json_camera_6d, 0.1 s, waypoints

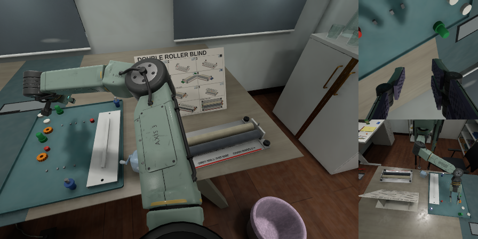R -481 -88 731, -30 4 95, -90 -34 -27, 38. Base. Head 2 45. Camera 1344, 0 -71 -70
{"arm": {"position": [-0.481, -0.088, 0.731], "rotation": [-0.316, 0.938, -0.141, -0.900, -0.343, -0.269], "gripper": 0.038}, "base": [0.000, 0.000, 0.000], "head": [0.031, 0.780]}

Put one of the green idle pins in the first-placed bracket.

{"arm": {"position": [-0.530, -0.082, 0.757], "rotation": [-0.031, 0.999, -0.034, -0.950, -0.040, -0.309], "gripper": 0.038}, "base": [-0.001, 0.000, 0.000], "head": [0.033, 0.781]}
